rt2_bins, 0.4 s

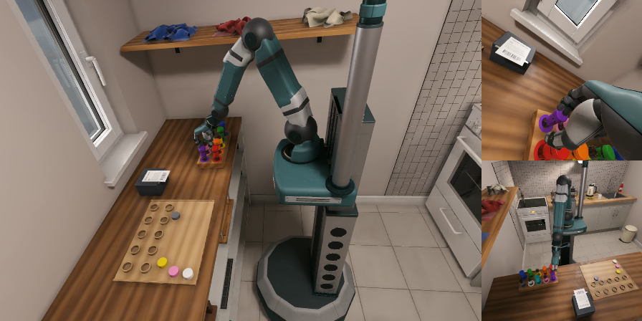R 492 -173 151, 0 0 -100, 92 -40 0, 45, tips 15 17 124, 21 77 126, 4 77 126. Base. Camera 118 817 870, 16 -76 -62, -99 -13 -10

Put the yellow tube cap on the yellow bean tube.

0 136 203 118 128 128 169 138 128 128 128 128 128 128 128 128 128 128 128 128
